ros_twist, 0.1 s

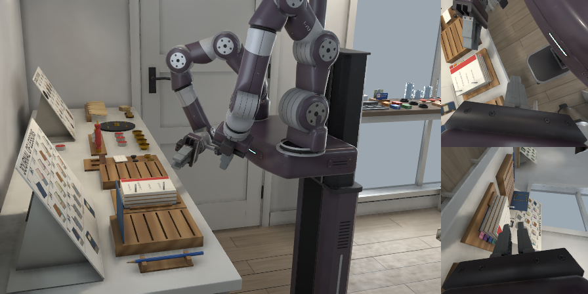R 337 -82 959, 62 77 -15, -12 28 95, 17. L 241 95 1007, 3 -52 -85, -77 54 -35, 0. Base. Camera 645 1284 1426, -30 -91 -28, -95 30 3

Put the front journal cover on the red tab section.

right_twist: {linear: {x: 0.018, y: 0.149, z: 0.120}, angular: {x: -0.64, y: -0.67, z: 0.69}}
right_gripper: {position: 0.017}
left_twist: {linear: {x: 0.003, y: 0.009, z: -0.001}, angular: {x: 0.00, y: 0.00, z: 0.00}}
left_gripper: {position: 0.000}
cmd_vel: {linear: {x: 0.000, y: 0.000}, angular: {z: 0.00}}
